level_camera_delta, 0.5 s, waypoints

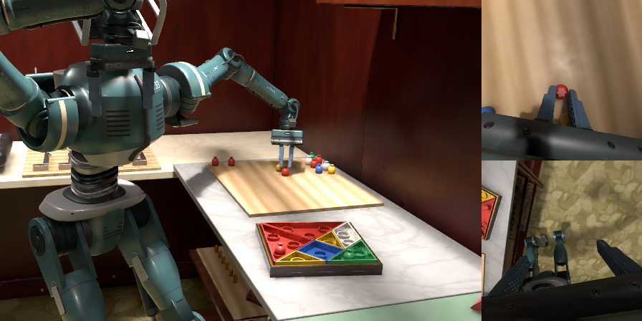R -221 201 1087, 0 100 0, -66 0 -75, 110. L 172 549 1931, -5 90 -42, -99 2 16, 19. Base. Camera 600, 1 27 96, 100 -3 0

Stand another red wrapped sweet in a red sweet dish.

L500500500500500500481 B500500500
